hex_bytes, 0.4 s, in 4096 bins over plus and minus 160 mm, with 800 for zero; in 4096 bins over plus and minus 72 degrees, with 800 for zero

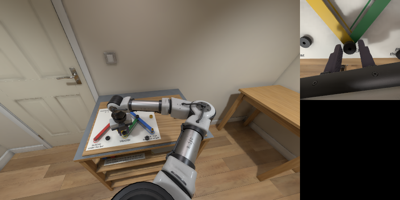R -155 524 352, 0 100 0, 93 0 37, 33. Base. Camera 1380, 0 62 79, 100 0 0

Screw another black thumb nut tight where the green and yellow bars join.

8008017FB80080325DB2D800800800
